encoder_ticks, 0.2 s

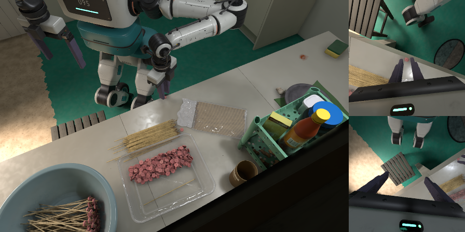R joints 115 8 -82 90 -65 101 -95, 372 25 218, 0 0 -100, 0 100 0, 128. L joints 57 95 -57 139 93 -89 119, 273 357 31, -1 0 -100, -97 26 1, 26. Torso joints 217. Camera 772 582 757, -48 -18 -86, -32 95 -1
3352,2142,1113,3069,1306,3194,972,128,2700,3134,1404,3626,3103,1041,3403,26,217

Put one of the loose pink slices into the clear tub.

3352,2142,1113,3069,1306,3194,972,128,2693,3135,1396,3625,3092,1052,3402,26,217
